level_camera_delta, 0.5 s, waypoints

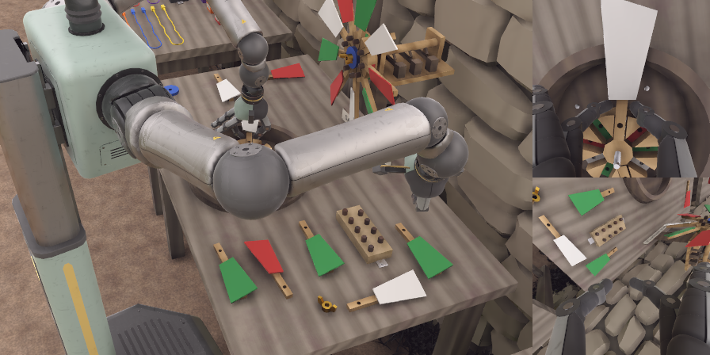R 296 734 876, 8 79 61, -2 -61 79, 24, tips 0 -22 145, 23 100 131, 0 20 146, -23 100 131. L -43 971 1378, -7 98 20, 100 7 2, 24, tips 0 22 145, 23 -101 131, 0 -20 146, -23 -102 129. Base. Camera 1049, 0 63 77, 100 -1 0

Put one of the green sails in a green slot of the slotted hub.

R476622561515540550501t500500500i500503497m500500500r500503497 L500500500500500500499t500500500i500498498m500500500r500500500 B500500500
